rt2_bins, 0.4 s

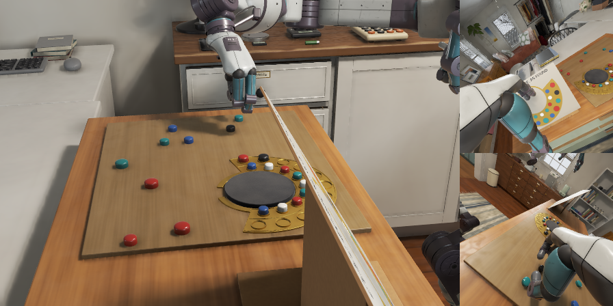R 693 -124 47, 0 1 -100, -14 99 1, 18, tips 24 31 133, 26 85 135, 8 55 93. L 508 527 322, 0 0 -100, -100 0 0, 119, tips 21 14 152, 30 -130 154, 6 -130 154. Base. Camera 858 1009 479, -11 -90 -43, -99 13 -2

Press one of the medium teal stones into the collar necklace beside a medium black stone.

0 130 110 117 127 128 118 217 128 128 128 128 128 128 128 128 128 128 128 128 128 128 128 0 128 128 128 128 128 128 128 128 128 128 128 128
